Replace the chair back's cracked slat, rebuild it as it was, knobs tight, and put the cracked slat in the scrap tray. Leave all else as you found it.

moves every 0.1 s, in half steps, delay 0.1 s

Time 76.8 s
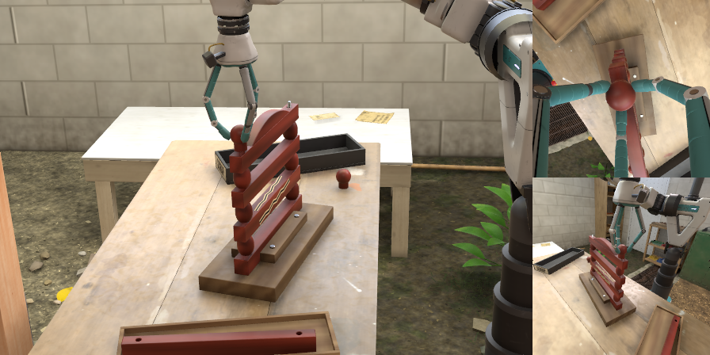C523 R482639641500600500445500584031t500478698i518510699m480512699e539565713

R503496500500368500500i456477476e494526508
R503496500500368500500m547471473
R503496500500368500500
R502496501500368500500e495524506
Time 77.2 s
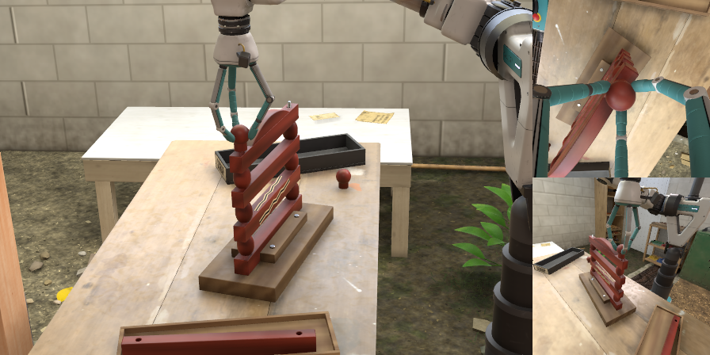C523 R483639640500600500402500518031t500478698i518510698m480512699e538569714

R502496501500368500500
R500496500500368500500
R500496500500368500500e492524501
R500496500500368500500
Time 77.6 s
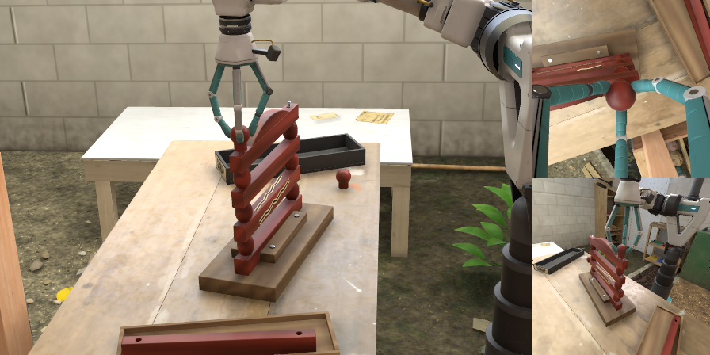C523 R483639641500600500419500442031t500478698i518510698m480512699e537573715

R498496499500368500500
R498496499500368500500i455478476m547470473e496518502
R498496499500368500500
R498496499502368501500
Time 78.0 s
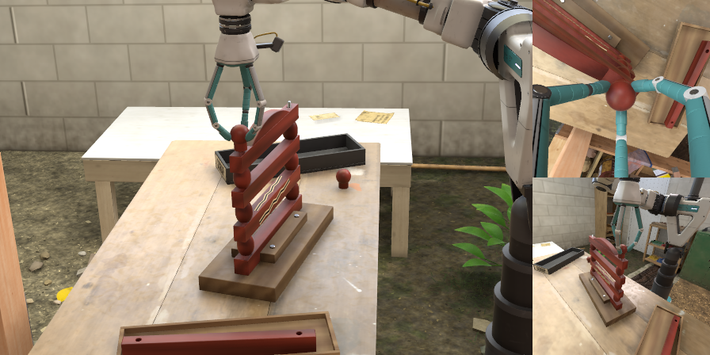C523 R483639641500600500486500401031t500478698i518510698m480512699e536577715

R497496497502368501500e494516498
R498496496502368501500
R498496496500368500500m546469474
R500496494500368500500
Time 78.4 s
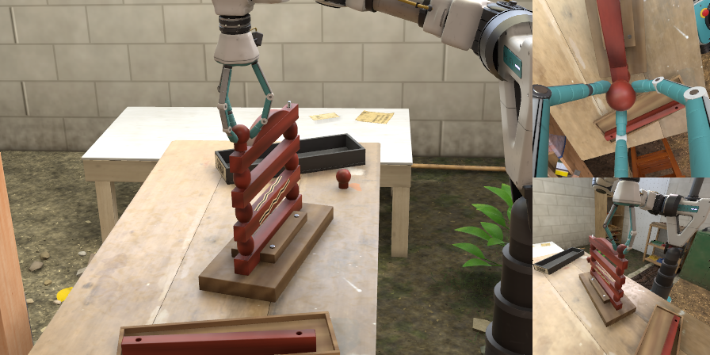C523 R483639641500600500562500421031t500478698i518510698m480512699e535579715

R500496494502368501500e496516499
R500496494502368501500
R501496493502368501500
R502496494500368500500i459473476m550475473e497514500
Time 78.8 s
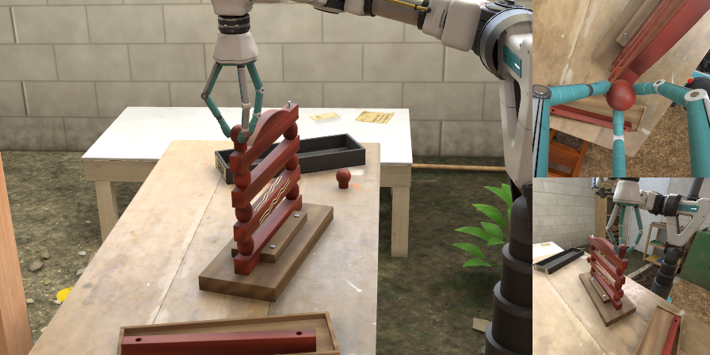C523 R483639641500600500599500490031t500479697i514515698m477506699e534583715

R501494493500366500500i463469477m553479473
R504494493500390500500t500517494i481483491m529489490
R504496493500432500500t500501500i500500501m501500500
Rt500499500i500501500m499500500
